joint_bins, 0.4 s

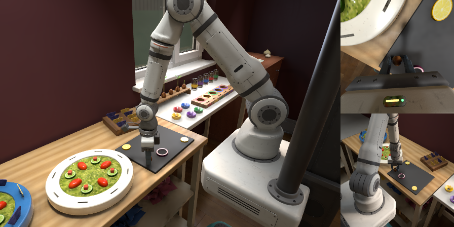R joints -28 38 128 0 14 -15, 413 185 830, 0 0 -100, 68 -73 0, 34. Torso joints 545. Base. Camera -101 689 1406, 56 -69 -45, -77 -64 3

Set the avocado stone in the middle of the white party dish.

128 127 128 128 129 128 54 128 128 128 128
